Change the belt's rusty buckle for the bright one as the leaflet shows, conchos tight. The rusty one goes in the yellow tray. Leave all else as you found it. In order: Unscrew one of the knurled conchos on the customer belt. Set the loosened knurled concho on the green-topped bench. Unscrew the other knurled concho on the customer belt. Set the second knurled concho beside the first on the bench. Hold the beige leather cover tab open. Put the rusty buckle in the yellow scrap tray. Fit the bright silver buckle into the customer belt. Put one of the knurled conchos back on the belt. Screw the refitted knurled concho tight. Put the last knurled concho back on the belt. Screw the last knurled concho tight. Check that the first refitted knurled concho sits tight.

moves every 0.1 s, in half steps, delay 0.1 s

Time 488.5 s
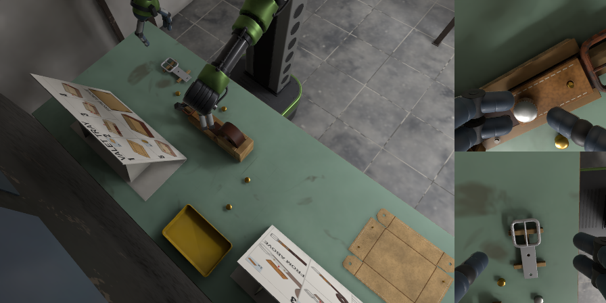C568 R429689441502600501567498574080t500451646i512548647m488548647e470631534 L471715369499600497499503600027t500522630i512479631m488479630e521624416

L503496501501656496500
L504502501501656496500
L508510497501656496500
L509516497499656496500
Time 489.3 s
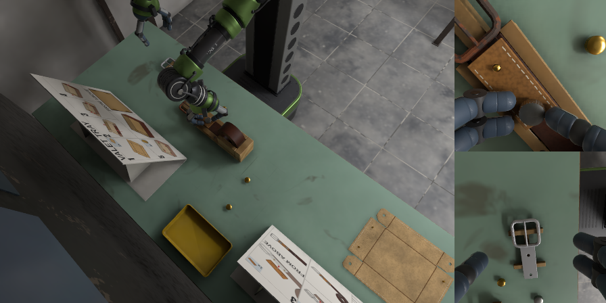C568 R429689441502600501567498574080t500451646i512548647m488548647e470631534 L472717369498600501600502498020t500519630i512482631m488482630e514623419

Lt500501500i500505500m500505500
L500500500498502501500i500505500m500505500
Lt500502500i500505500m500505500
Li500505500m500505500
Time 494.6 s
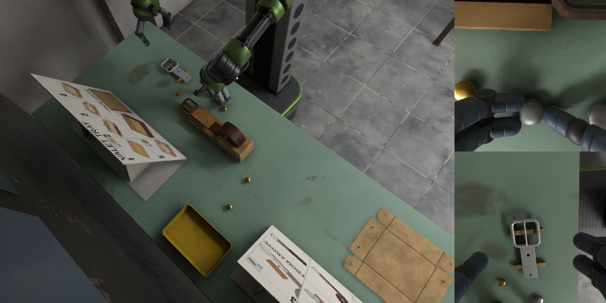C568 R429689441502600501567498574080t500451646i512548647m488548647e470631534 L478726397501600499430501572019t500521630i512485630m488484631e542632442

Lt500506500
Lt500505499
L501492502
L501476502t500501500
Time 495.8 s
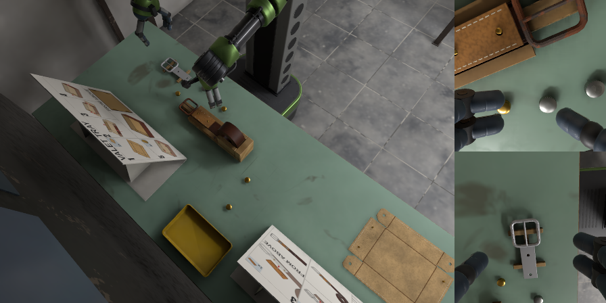C568 R429689441502600501567498574080t500451646i512548647m488548647e470631534 L473713387500600497485503599043t500530629i512471631m488471631e530630429

L471504427501634497500
L476516441501614497500
L483528457501584497500
L490538476500552500500
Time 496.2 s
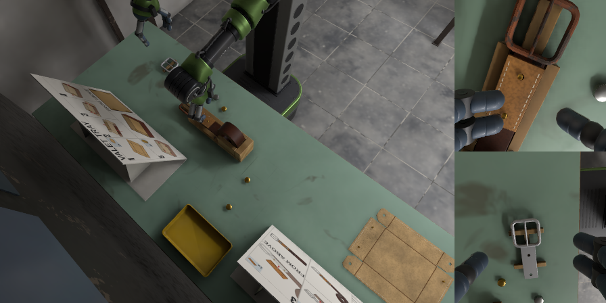C568 R429689441502600501567498574080t500451646i512548647m488548647e470631534 L469714375498600498554503584043t500530629i512471631m488470631e515622416

L496536489
L499528498
L500516500t500495500i500505500m500505500
hold
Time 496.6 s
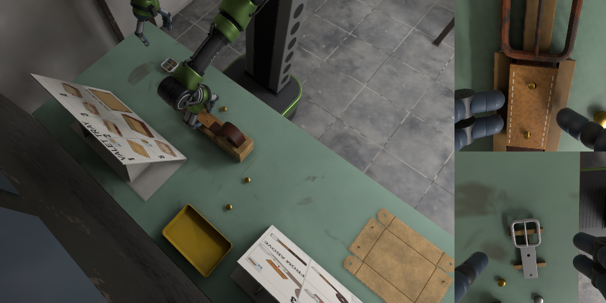C568 R429689441502600501567498574080t500451646i512548647m488548647e470631534 L467720373498600498567503574043t500530629i512471631m488471631e510619412

Lt500495500i500505500m500505500
Lt500498500i500502500m500505500
Lm500501499
Lt500497499i500503499m500502499
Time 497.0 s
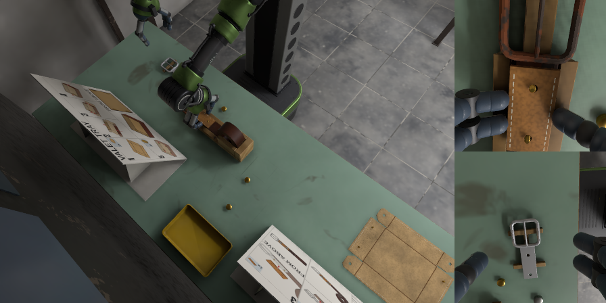C568 R429689441502600501567498574080t500451646i512548647m488548647e470631534 L467720373498600498567503574035t500527629i512475631m488475631e510618411

hold
Lt500496499m500503499
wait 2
L503498501
L503496501
L503490501
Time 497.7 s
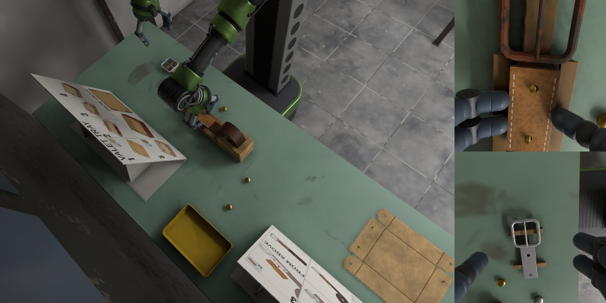C568 R429689441502600501567498574080t500451646i512548647m488548647e470631534 L467720373498600498567503574034t500526629i512475631m488475631e510619412

L503484501
L501478502
L501478502
L501480502
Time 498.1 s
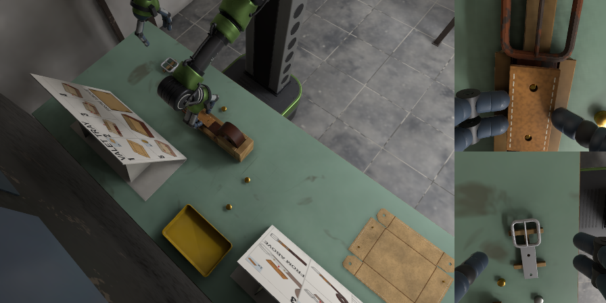C568 R429689441502600501567498574080t500451646i512548647m488548647e470631534 L467718372498600498567503574034t500526629i512475631m488475631e512620413

hold
L501492502
hold
hold
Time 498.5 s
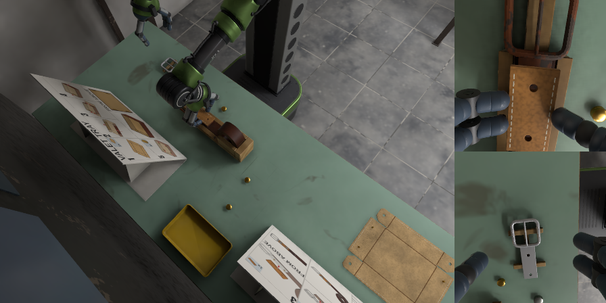C568 R429689441502600501567498574080t500451646i512548647m488548647e470631534 L467716373498600498567503574034t500526629i512475631m488475631e512621414

hold
R507502489 L516492509
R514508474 L532486519
R523514454 L560480535493500504500
R530520439 L586476549487500511500
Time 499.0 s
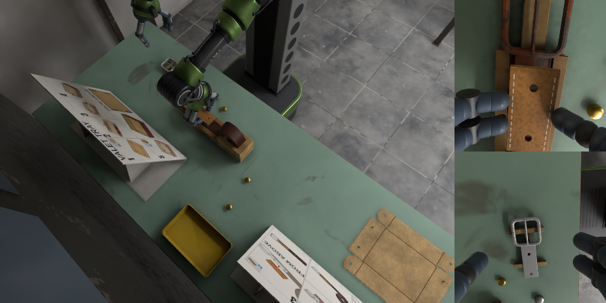C568 R430690438502600501567498574080t500451646i512548647m488548647e469632532 L470715374498600498567503574034t500526629i512475631m488475631e518624419

R535524429 L610472552484500514500
R538524424 L625470545482500515500
R539524421 L629470514485500511500
R538526420 L631472481487500506500
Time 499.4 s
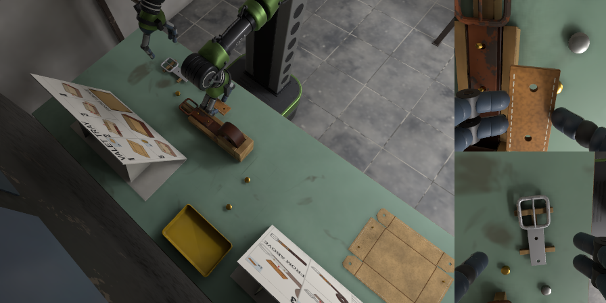C568 R435693427501600501567498574080t500451646i512548647m488548647e466632522 L487711381491599489566514574034t500526629i512475631m488475631e539632438

R536526420 L628474453491500503500
R536526420 L621478440
R536526420 L602482447495498497500
R537524422498498501500 L577484459
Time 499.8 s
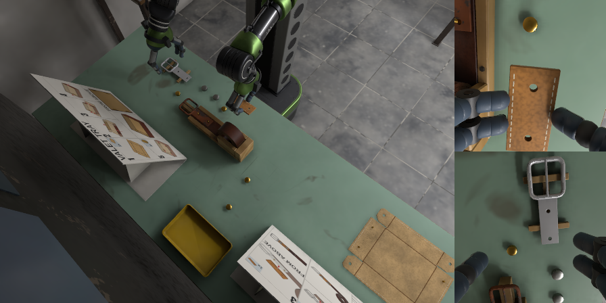C568 R441698414502600502567498574080t500451646i512548647m488548647e464631509 L507707374488598485566520573034t500526629i512475631m488475631e544632443

R537524422 L547490478
R538524424
R538526424
R537526422 L502498499
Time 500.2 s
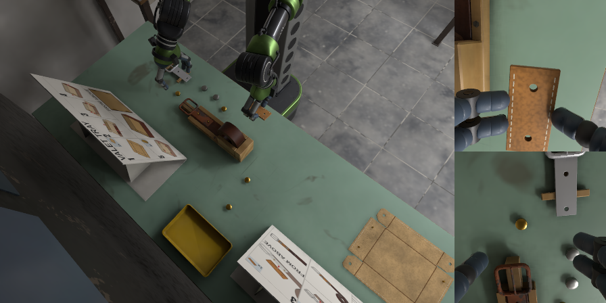C568 R447702401501600501567498574080t500451646i512548647m488548647e464628496 L515705369489598484565520573034t500526629i512475631m488475631e544632443

R536528425
R533530428
R526536447
R516538467
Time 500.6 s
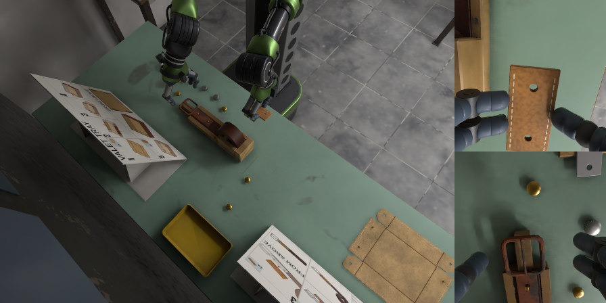C568 R452707388501600501567498574080t500451646i512548647m488548647e465623481 L515705369489598484565519573034t500526629i512475631m488475631e544632443

R508530487
hold
R501504502
hold
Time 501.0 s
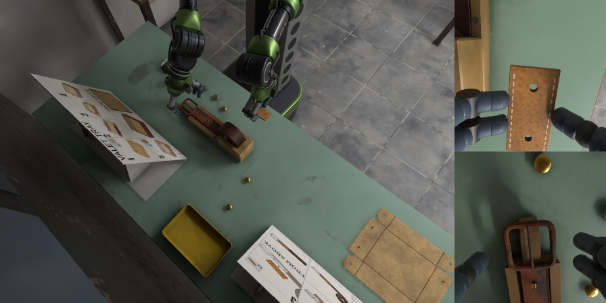C568 R454712385501600501567498574080t500451646i512548647m488548647e465620476 L515705369489598484565520573034t500526629i512475631m488475631e544632443

hold
hold
R501504502t500504500i500496500m500496500
R501510502
R501520502i500496500m500496500
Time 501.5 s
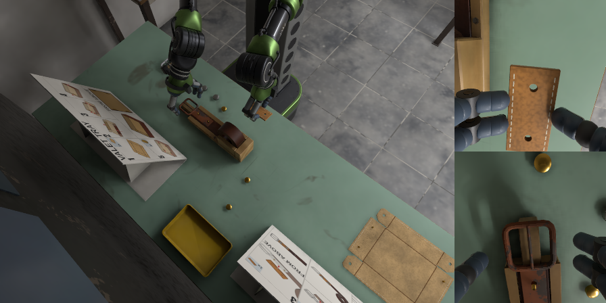C568 R454713385501600501567499574076t500453646i512547647m488547647e465620476 L515705369489598484565520573034t500526629i512475631m488475631e544632443

R501526502t500505500i500496500m500496500
R503526501500500500500t500501500i500499500m500499500
R503520501t500507499i500495499m500495499
R501512504t500503500i500497500m500497500
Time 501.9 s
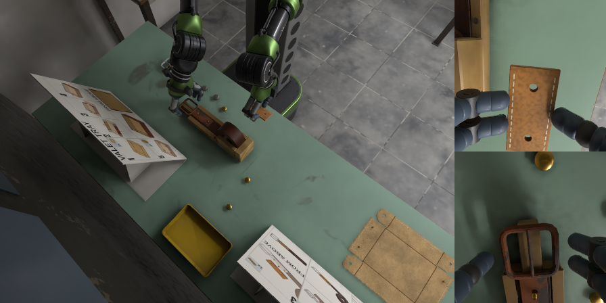C568 R454717385501600501567498574069t500457646i512543647m488543647e465618472 L515705369489598484565520573034t500526629i512475631m488475631e544632443

Rt500505500i500495500m500495500
Rt500505500i500495500m500495500
Rt500505500i500495500m500495500
Rt500505500i500495500m500495500
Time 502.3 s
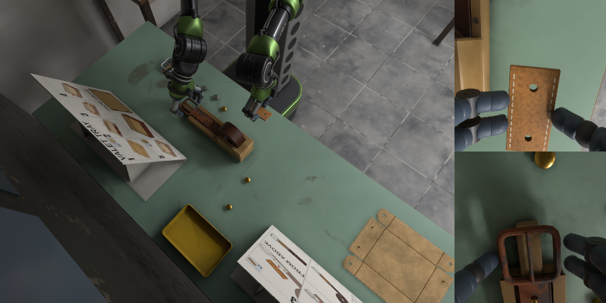C568 R454718385501600501567498574057t500463646i512538647m488538647e465618472 L515705369489598484565520573034t500526629i512475631m488475631e544632443

Rt500505500i500495500m500495500
Rt500502500i500498500m500498500
R501498502t500511498i500492499m500492499
Rt500519495i500486497m500486497
Rt500523493i500482496m500483496
Rm500483496
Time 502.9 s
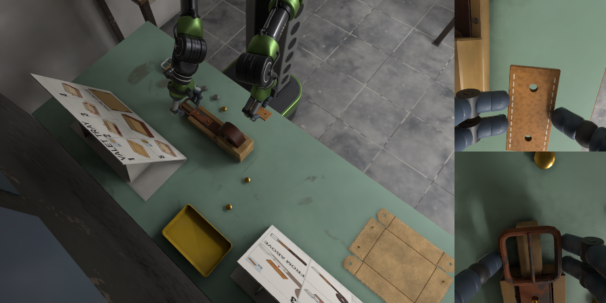C568 R454718385501600501567498574051t500467645i512535647m488535647e465618472 L515705369489598484565520573034t500526629i512475631m488475631e544632443

R499496503499500498500t500522494i500481496m500481496
R499492503497500497500
R499486503496500495500
R499480503
